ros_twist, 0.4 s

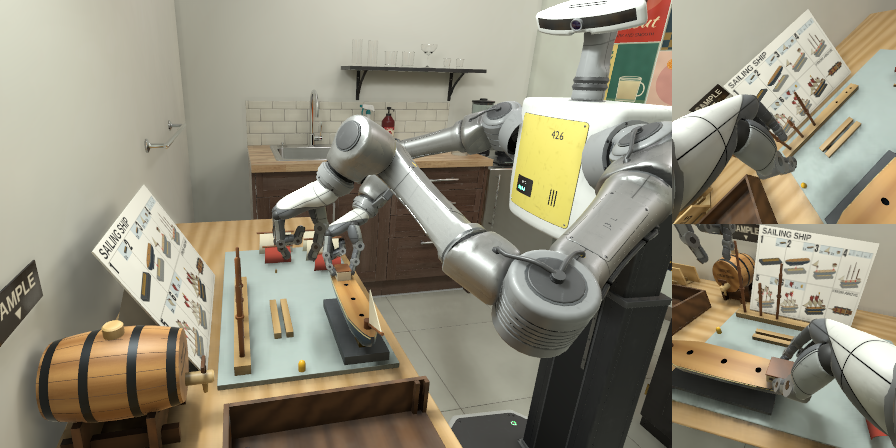R 558 -43 104, 0 45 -89, 100 -2 -2, 13, tips 15 31 134, 19 72 136, 7 49 68, -11 47 60. L 670 126 225, -2 -6 -100, -98 22 0, 17, tips 15 -28 134, 16 -74 135, 7 -47 80, -11 -44 71. Base. Camera 721 843 536, -15 -93 -34, -99 15 2

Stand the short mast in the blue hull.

right_twist: {linear: {x: 0.000, y: 0.000, z: 0.000}, angular: {x: 0.00, y: 0.00, z: 0.00}}
right_gripper: {position: 0.000}
right_thumb: {thumb_x: 0.000, thumb_y: -0.001, thumb_z: 0.002}
right_index: {index_x: 0.000, index_y: 0.000, index_z: 0.000}
right_middle: {middle_x: 0.000, middle_y: 0.000, middle_z: 0.000}
right_ring: {ring_x: 0.000, ring_y: 0.000, ring_z: 0.000}
left_twist: {linear: {x: 0.203, y: -0.056, z: -0.064}, angular: {x: 0.18, y: -0.12, z: 0.19}}
left_gripper: {position: 0.016}
left_thumb: {thumb_x: 0.000, thumb_y: 0.000, thumb_z: 0.000}
left_index: {index_x: 0.000, index_y: 0.000, index_z: 0.000}
left_middle: {middle_x: 0.000, middle_y: 0.000, middle_z: 0.000}
left_ring: {ring_x: 0.000, ring_y: 0.000, ring_z: 0.000}
cmd_vel: {linear: {x: 0.000, y: 0.000}, angular: {z: 0.000}}
